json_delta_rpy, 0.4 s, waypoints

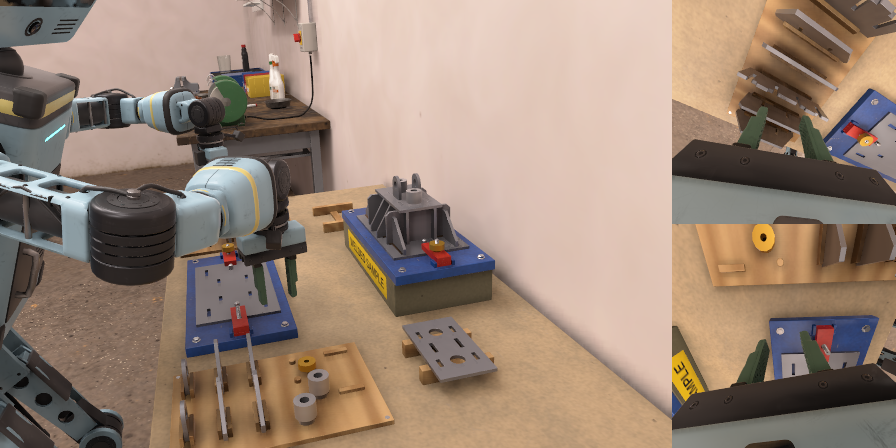R 498 -200 85, 0 1 -100, -98 -19 0, 44. L 427 381 128, 0 -1 -100, 26 -96 1, 46. Base. Camera 411 -1134 536, 20 92 -33, 97 -24 -7

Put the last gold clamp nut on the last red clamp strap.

{"right": {"position": {"x": 22.0, "y": -124.0, "z": -19.2}, "rotation": {"roll": 0.1, "pitch": 0.2, "yaw": 3.7}}, "left": {"position": {"x": 0.1, "y": 0.0, "z": -0.3}}, "base": {"forward": 0.0, "left": 0.1, "turn_left": 0.0}}
